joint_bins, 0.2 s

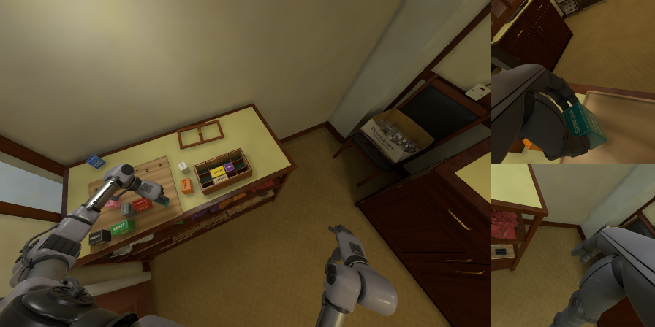R joints -18 0 137 0 -82 0, 350 -270 1103, 0 0 -100, 100 0 0, 96, tips 15 -12 123, 26 105 124, 5 106 125, -16 106 122, -40 102 103. L joints -8 51 76 90 -81 -106, 291 513 956, 0 0 -100, -6 100 0, 45, tips 14 -17 124, 23 -77 126, 5 -77 125, -12 -41 58, -27 -38 54. Torso joints 688. Base. Camera 221 22 1783, 44 16 -88, 34 -94 0

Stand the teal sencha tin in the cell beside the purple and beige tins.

128 129 128 129 128 129 255 128 128 128 128 128 128 128 128 128 128 128 128 128 128 128 115 146 161 144 143 159 81 128 128 128 128 128 128 128 128 128 128 128 128 128 128 128 128 128 128 128
